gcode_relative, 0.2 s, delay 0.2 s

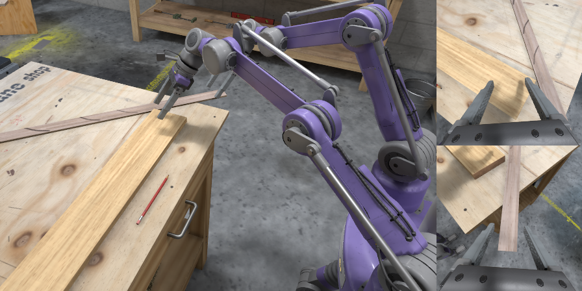R 582 -394 28, 40 39 -83, 69 -73 0, 66. L 677 -156 75, 44 30 -84, 57 -82 0, 70. Camera 249 623 708, 21 -72 -66, -94 -33 6

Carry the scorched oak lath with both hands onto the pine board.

T1 G91 G1 X0.9 Y0.4 Z-1.7 A0.1 B-0.1 C-0.2 S66.0
